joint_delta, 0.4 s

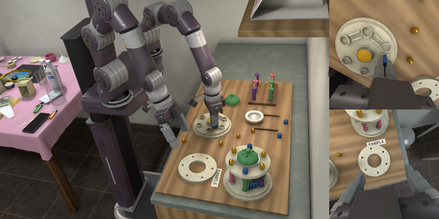R joints 22 -4 33 131 1 -4 -20, 348 -306 197, 37 -15 -92, -7 -99 13, 94. L joints -35 46 17 87 0 30 65, 417 -65 76, 0 0 -100, 50 -87 0, 7. Torso joints 805. Base. Camera 673 -1109 944, -34 74 -58, 94 31 -14

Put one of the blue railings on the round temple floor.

L501511502494500495504493 B500500500
